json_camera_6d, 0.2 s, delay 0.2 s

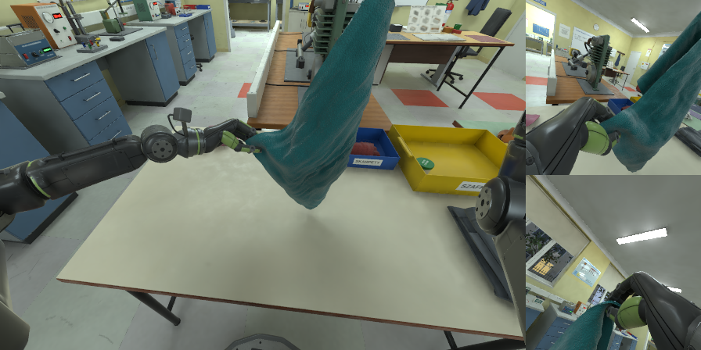R 189 -315 264, -79 -5 61, -30 -84 -46, 0, tips 17 42 123, 22 56 126, 4 54 123, -13 50 122, -28 53 109. L -12 -68 517, 85 45 27, -27 82 -51, 0, tips 16 -43 122, 22 -58 125, 4 -57 124, -12 -54 122, -28 -55 109. Base. Head 8 44. Camera 529, 0 -72 -70
{"right": {"position": [0.189, -0.315, 0.264], "rotation": [-0.539, 0.543, -0.644, -0.300, -0.838, -0.456], "gripper": 0.000, "thumb": [0.017, 0.042, 0.123], "index": [0.022, 0.056, 0.126], "middle": [0.004, 0.054, 0.123], "ring": [-0.013, 0.050, 0.122], "little": [-0.028, 0.053, 0.109]}, "left": {"position": [-0.012, -0.068, 0.517], "rotation": [0.446, -0.366, -0.817, -0.269, 0.816, -0.512], "gripper": 0.000, "thumb": [0.016, -0.043, 0.122], "index": [0.022, -0.058, 0.125], "middle": [0.004, -0.057, 0.124], "ring": [-0.012, -0.054, 0.122], "little": [-0.028, -0.055, 0.109]}, "base": [0.000, 0.000, 0.000], "head": [0.138, 0.768]}

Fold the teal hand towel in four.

{"right": {"position": [0.234, -0.295, 0.268], "rotation": [-0.681, 0.475, -0.557, -0.311, -0.877, -0.367], "gripper": 0.000, "thumb": [0.017, 0.054, 0.117], "index": [0.020, 0.045, 0.121], "middle": [0.004, 0.052, 0.123], "ring": [-0.013, 0.050, 0.122], "little": [-0.028, 0.052, 0.109]}, "left": {"position": [-0.010, -0.086, 0.506], "rotation": [0.536, -0.253, -0.805, -0.259, 0.859, -0.443], "gripper": 0.000, "thumb": [0.017, -0.054, 0.117], "index": [0.021, -0.049, 0.122], "middle": [0.004, -0.055, 0.123], "ring": [-0.012, -0.054, 0.122], "little": [-0.028, -0.055, 0.109]}, "base": [0.000, 0.000, 0.000], "head": [0.138, 0.769]}
